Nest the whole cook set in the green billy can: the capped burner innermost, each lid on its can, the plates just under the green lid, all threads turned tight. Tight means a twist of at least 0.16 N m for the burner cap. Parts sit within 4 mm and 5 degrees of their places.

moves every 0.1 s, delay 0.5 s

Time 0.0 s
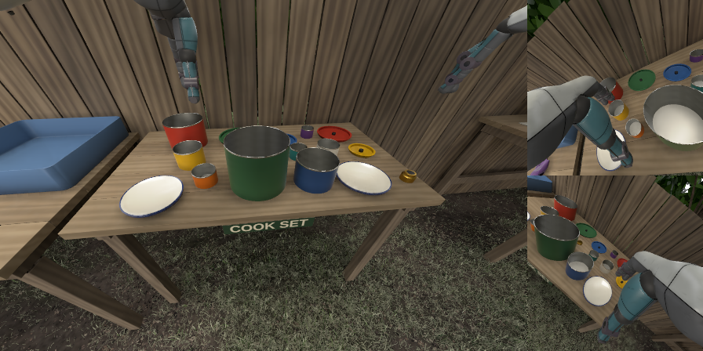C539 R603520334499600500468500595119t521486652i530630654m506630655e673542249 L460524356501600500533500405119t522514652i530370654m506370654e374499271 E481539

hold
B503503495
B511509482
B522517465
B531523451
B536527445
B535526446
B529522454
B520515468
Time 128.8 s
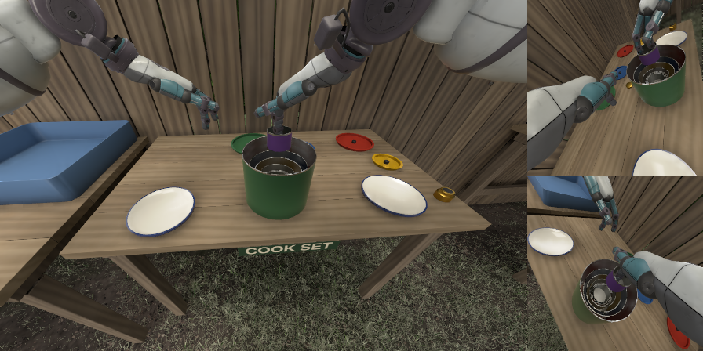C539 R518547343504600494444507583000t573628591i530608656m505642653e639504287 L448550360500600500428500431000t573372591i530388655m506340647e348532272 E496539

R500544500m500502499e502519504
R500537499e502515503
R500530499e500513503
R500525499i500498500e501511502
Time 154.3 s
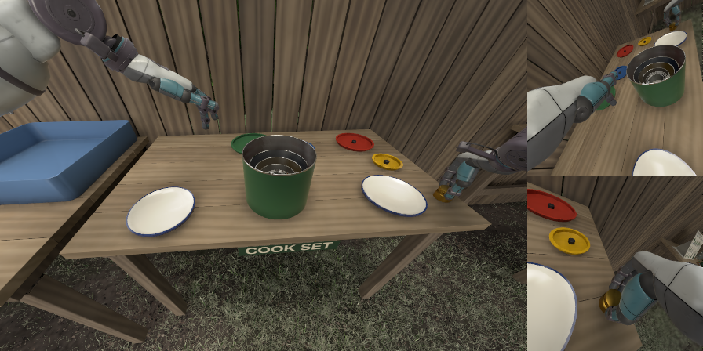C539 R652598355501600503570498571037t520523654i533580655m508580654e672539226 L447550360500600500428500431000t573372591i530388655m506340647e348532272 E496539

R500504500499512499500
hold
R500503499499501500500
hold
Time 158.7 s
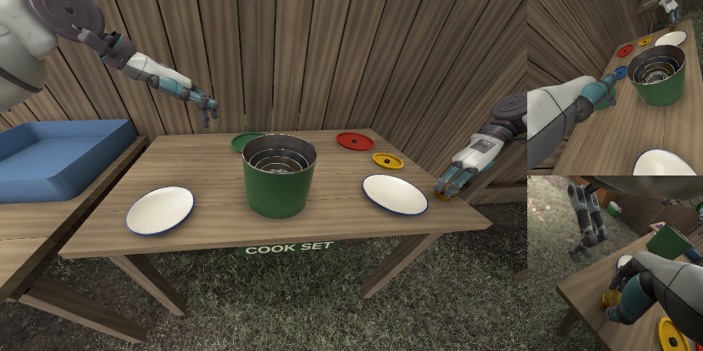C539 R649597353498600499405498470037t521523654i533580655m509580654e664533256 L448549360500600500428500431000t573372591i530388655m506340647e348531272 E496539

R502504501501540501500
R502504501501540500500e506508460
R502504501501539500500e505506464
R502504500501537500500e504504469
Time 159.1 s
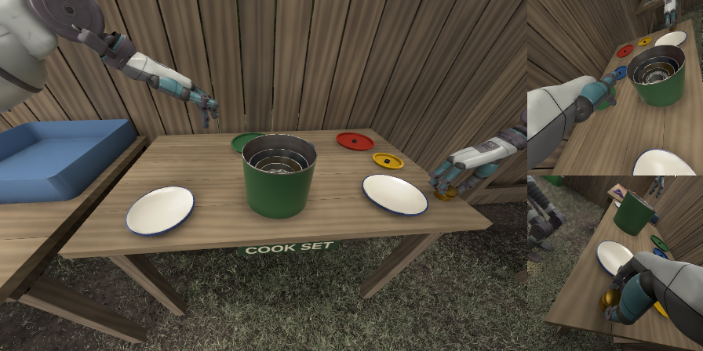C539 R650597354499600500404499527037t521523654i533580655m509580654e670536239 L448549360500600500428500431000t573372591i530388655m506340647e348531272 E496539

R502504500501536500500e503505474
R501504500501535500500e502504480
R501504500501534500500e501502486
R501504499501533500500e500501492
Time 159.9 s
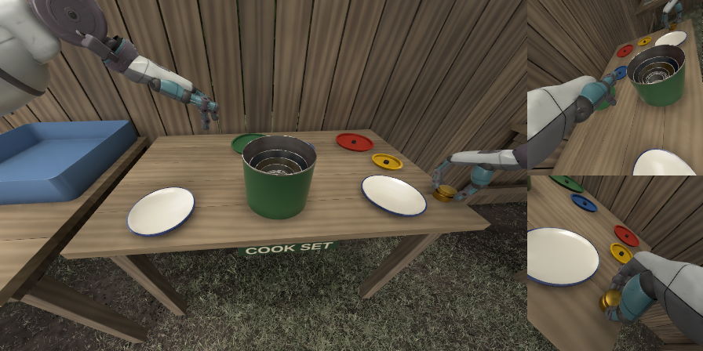C539 R651598355500600502482498598037t520523654i533580655m509580654e673541216 L447550360500600500428500431000t573372591i530388655m506340647e348531272 E496539

R502504499500540499500
R501504499500540499500
R501504499499539499500
R501504499499539500500
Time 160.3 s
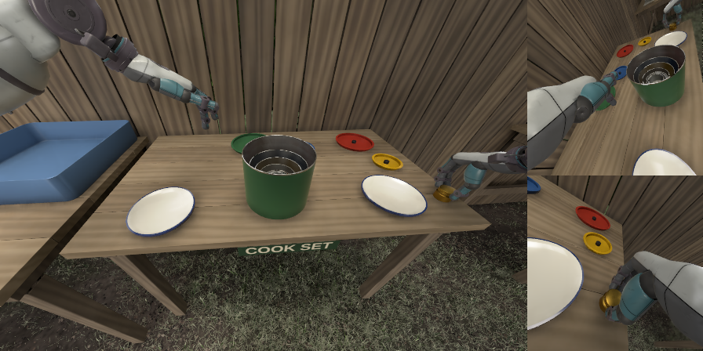C539 R652598355501600502532498595037t520523654i533580655m509580654e673541217 L447550360500600500428500431000t573372591i530388655m506340647e348531272 E496539

R501504498499538499500
R501504498499534499500e491496535
R501504499499526499500e493498527
R500503500499514499500e495500517
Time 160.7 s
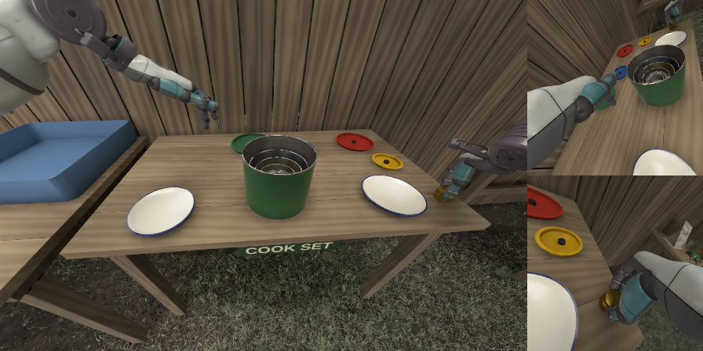C539 R652598355502600502579497561037t521523653i533580655m509580654e671539230 L447550360500600500428500431000t573372591i530388655m506340647e348531272 E496539

hold
hold
R501504500499500500500
hold
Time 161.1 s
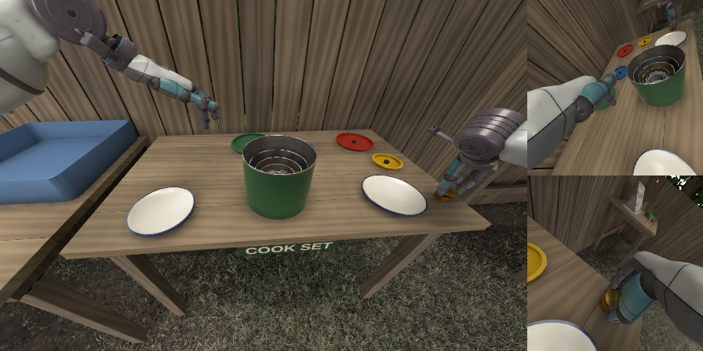C539 R652598354502600501599497514037t522523654i533580655m509580654e668536243 L448550360500600500428500431000t573372591i530388655m506340647e348531272 E496539

hold
R501499500
R501495500500499500500
R500495500500491500500t502526494
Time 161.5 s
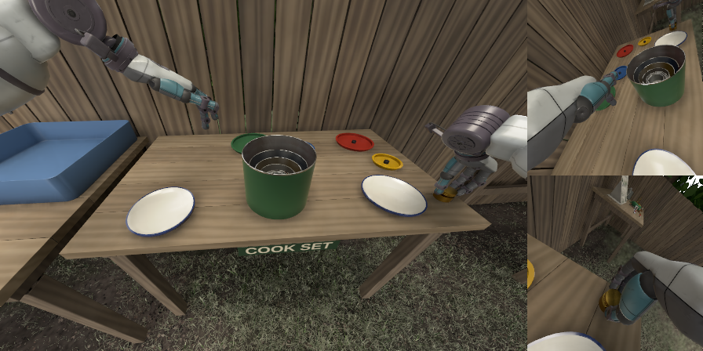C539 R652598354503600501600497507037t521523654i533580655m509580654e668536245 L447550360500600500428500431000t573372591i530388655m506340647e348531272 E496539

R499497500500480500500
R499499501500471501500
R500499501501464501500
R499499501501461501500
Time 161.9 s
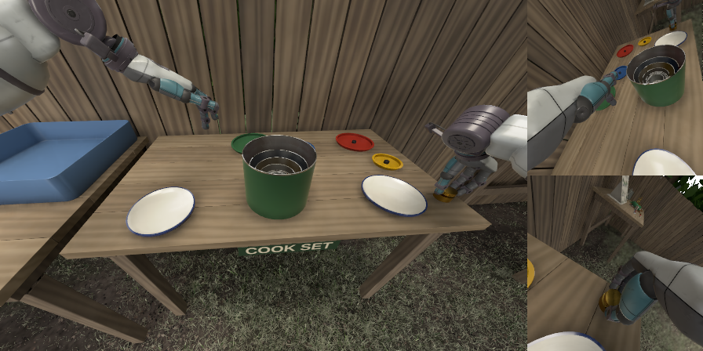C539 R652598354503600500600497507037t522523654i533580655m509580655e668536245 L447550360500600500428500431000t573372591i530388655m506340647e348531272 E496539

R499499501501461501500
R498499501501461501500
R498499501501461501500
R499499501501462501500
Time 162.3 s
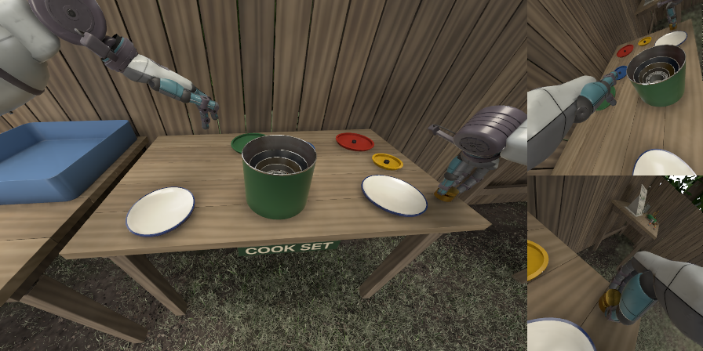C539 R652597354503600500592498539037t521523653i533580655m509580655e671538233 L447550360500600500428500431000t573372591i530388655m506340647e348531271 E496539

R499499500501463502500e502503481
R499499500501464502500
R500499500501465501500
R499499501501466501500
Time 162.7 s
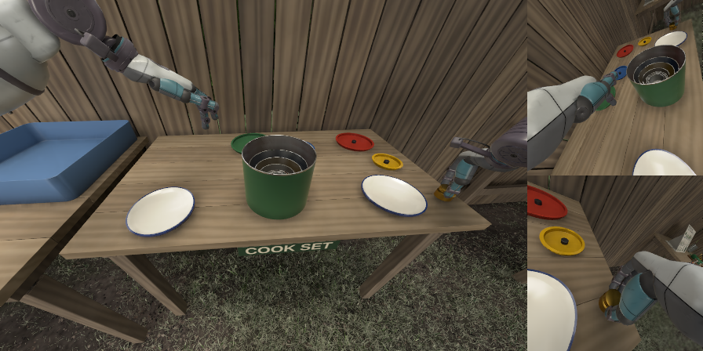C539 R652597355503600501555498584037t521523653i533580655m509580655e672541220 L447550360500600500428500431000t573372591i530388655m506340647e348531272 E496539

R499499501501466502500
R499499501500466502500
R499499500500465501500
R498499500500463501500
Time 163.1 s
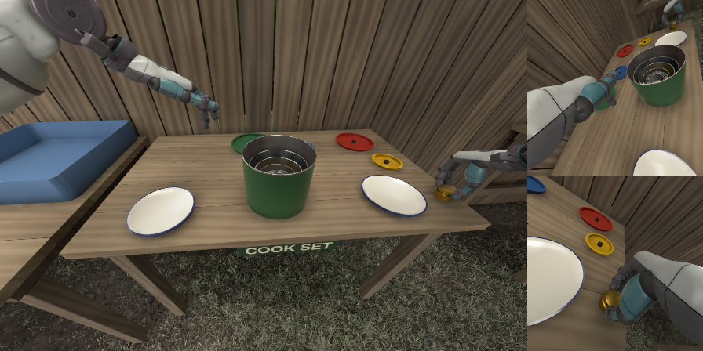C539 R651597355501600501503499600037t521523653i533580655m509580655e672542215 L447550360500600500428500431000t573372591i530388655m506340647e348532272 E496539

R499499500499462501500
R499499500499461501500
R498498500499461500500e493493541 Le501500500
R498499499499461500500
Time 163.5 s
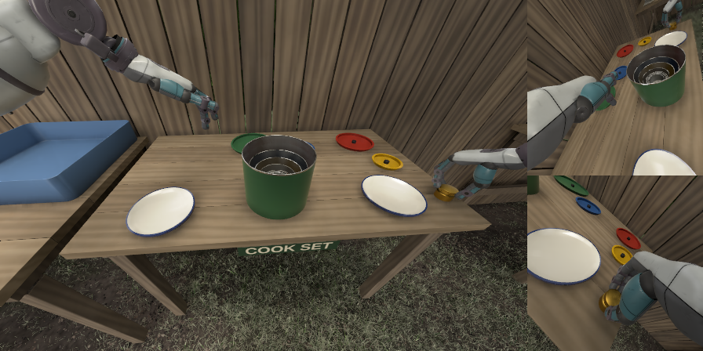C539 R650597355500600502453498588037t521523653i533580655m509580655e672541220 L447550360500600500428500431000t573372591i530388655m506340647e348531272 E496539

R499500499499460500500
R500498499499460500500
R499498499498461500500e485496543 Le500500499
R499499499498463500500
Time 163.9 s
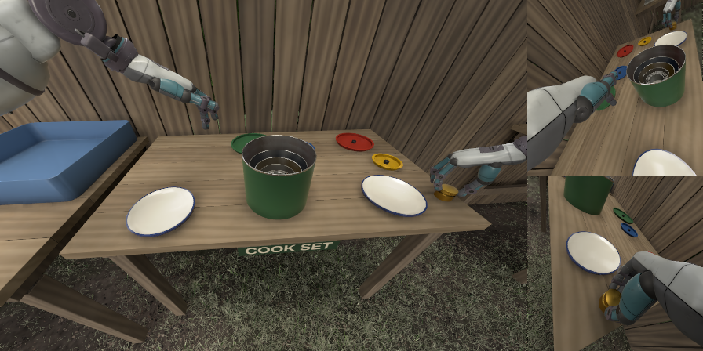C539 R650597354498600502413497549037t521523653i533580655m509580655e670537235 L447550360500600500428500431000t573372591i530388655m506340647e348531272 E496539

R499501499498467500500
R500501499499474499500
R500504500499485499500
R500507500499498499500
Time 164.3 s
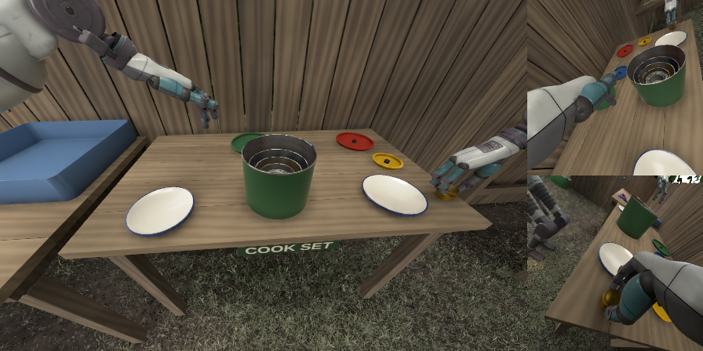C539 R650596353498600501400498492037t521523653i533580655m509580655e665534252 L447549360500600500428500431000t573372591i530388655m506340647e348531271 E496539

R500505500499511500500
R500504501500522500500
R500504501500531500500
R500504501500537500500
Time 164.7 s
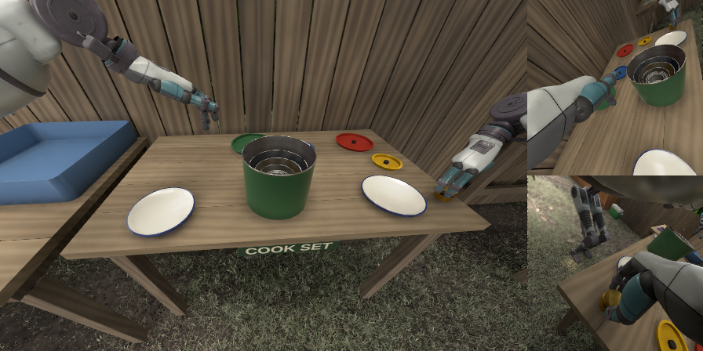C539 R650598353497600499413497451037t521523653i533580655m509580655e661535262 L447551360500600500428500431000t573372591i530388655m506340647e348532271 E496539

R500504502500540500500
R500504502500540500500
R501504501501540501500
R501504501501540501500
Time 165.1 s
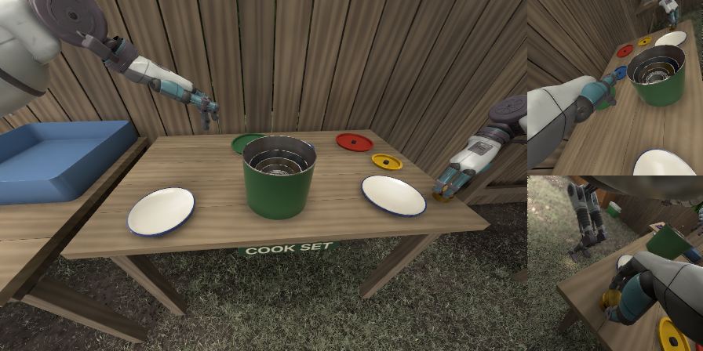C539 R650599354498600499405498470037t521523653i533580655m509580654e664535256 L447550360500600500428500431000t573372591i530388655m506340647e348532272 E496539

R501504501501540500500
R501504501501539500500
R502504501501538500500
R502504501501538500500
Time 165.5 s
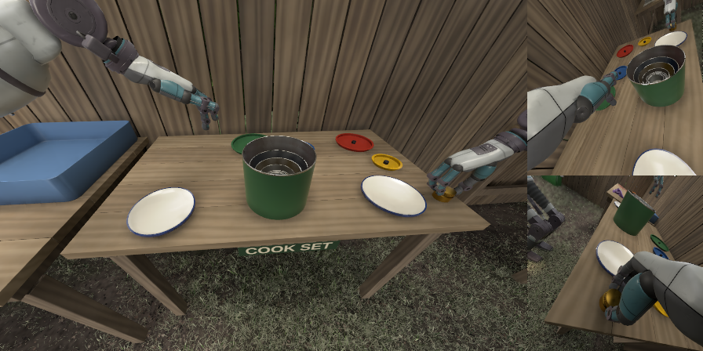C539 R650599355499600499404499527037t521523653i533580655m509580654e669537239 L447550360500600500428500431000t573372591i530388655m506340647e348532272 E496539

R501504500501536500500
R501504500501534500500
R502504500501533500500
R502504499501533500500
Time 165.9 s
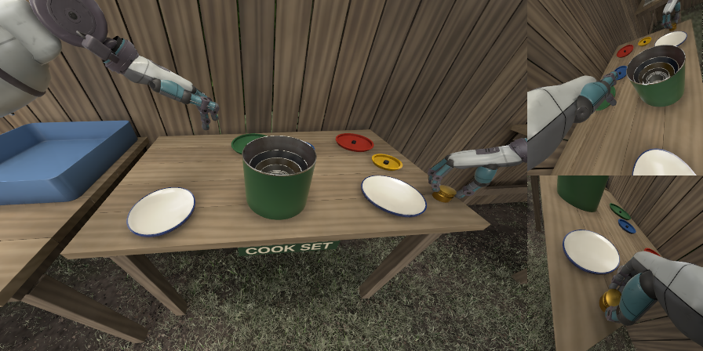C539 R650599355499600501434499575037t521523653i533580655m509580654e672540224 L447550360500600500428500431000t573372591i530388655m506340647e348532272 E496539

R501504499500533500500
R501504499500535500500
R501504500500537500500
R502504500500539499500
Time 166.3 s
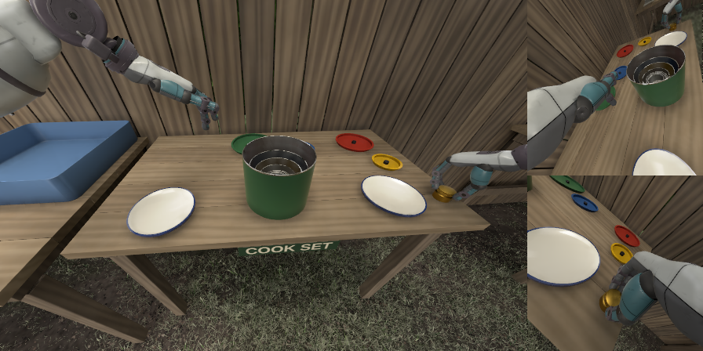C539 R651599356500600502481498598037t520523653i533580655m509580654e673542216 L447550360500600500428500431000t573372591i530388655m506340647e348532272 E496539

R502504499499540499500
R502504499499540499500
R501504499499540499500e495492536
R501504499499540499500e494495539 Le501502501
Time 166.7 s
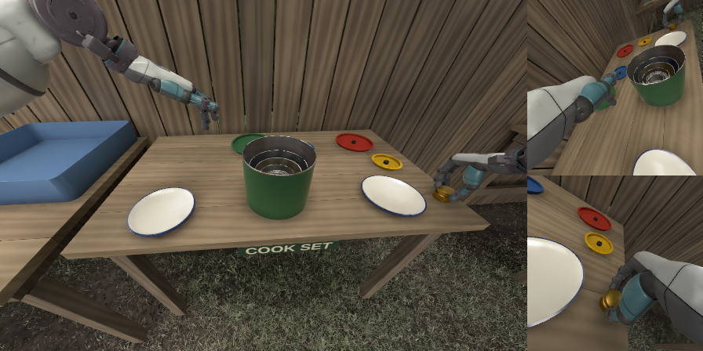C539 R652599355500600502531498595037t520523653i533580655m509580654e673542217 L447550360500600500428500431000t573372591i530388655m506340647e348532272 E496539

R501504498499538499500e492496539 Le501501501
R501504499499534499500
R500504499499527499500
R500504499499515499500
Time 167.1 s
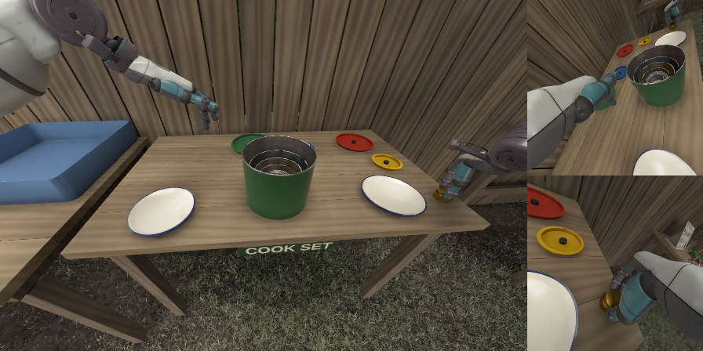C539 R652599355502600502578498562037t520523653i533580655m509580654e671539229 L447550360500600500428500431000t573372591i530388655m506340647e348532272 E496539

hold
hold
Lt500501501i500499500
Lt514512508i499496500m500515506
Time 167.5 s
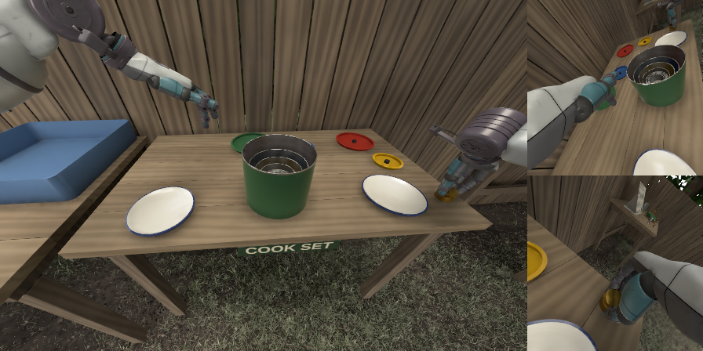C539 R653598354503600501599497515037t520523653i533580655m509580654e668536243 L448549360500600500428500431000t573372591i530388655m506340647e348531272 E496539

Lt527546530i496491500m500553505
Lt511583551i493486499m501591477
Lt464609554i494492499m503585444
Lt426600532i495493498m503548443
